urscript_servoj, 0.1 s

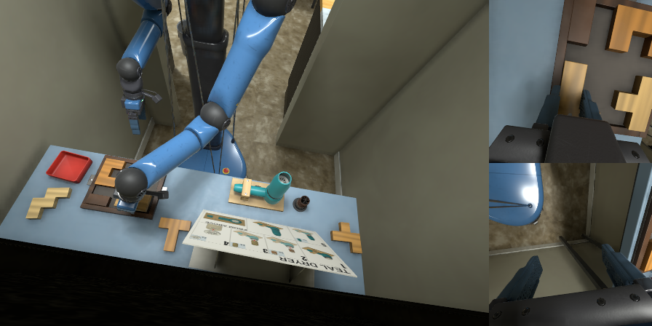R joints 4 -54 142 0 -68 77, 201 -222 25, 34 -2 -94, 93 16 33, 94. L joints -32 31 72 15 -93 -58, 532 -137 53, -1 -31 -95, -100 3 0, 33. Torso joints 702. Base. Camera 723 173 834, -46 6 -89, -11 99 12
servoj([0.0659, -0.9390, 2.4780, 0.0065, -1.1936, 1.3463]) # right
rq_move(0) # right
servoj([-0.5592, 0.5367, 1.2520, 0.2667, -1.6230, -1.0079]) # left
rq_move(165) # left
set_torso([0.702])
set_base([0.000, 0.000, 0.0000])

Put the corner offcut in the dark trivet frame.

servoj([0.0651, -0.9391, 2.4780, 0.0062, -1.1935, 1.3471]) # right
servoj([-0.5577, 0.5349, 1.2414, 0.2665, -1.6119, -1.0117]) # left
rq_move(255) # left
